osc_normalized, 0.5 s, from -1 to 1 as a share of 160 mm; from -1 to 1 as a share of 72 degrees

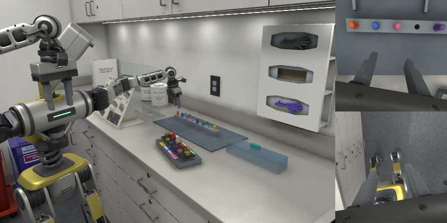R 369 -135 406, 0 0 -100, 0 -100 0, 47. L 113 742 138, 9 16 -98, 88 -48 1, 46. Base. Camera 1080 -510 610, -61 73 -31, 77 63 -4

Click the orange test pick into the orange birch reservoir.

[0.000, 0.000, 0.000, 0.000, 0.000, 0.000, 0.15, -0.387, 0.403, -0.141, 0.012, -0.007, -0.001, 0.16, 0.000, 0.000, 0.000]
